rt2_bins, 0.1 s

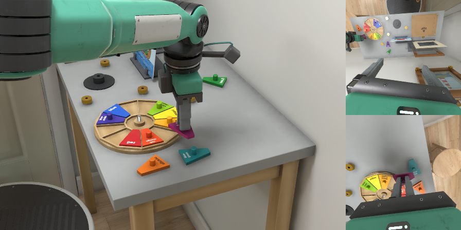R 533 -311 863, 0 1 -100, 8 -100 -1, 11. L 516 86 1308, 0 0 -100, 0 100 0, 110. Camera 425 -1093 1383, 9 84 -54, 99 -13 -2

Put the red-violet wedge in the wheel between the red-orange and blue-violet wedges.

0 120 131 128 128 128 162 255 128 128 128 128 128 128 0
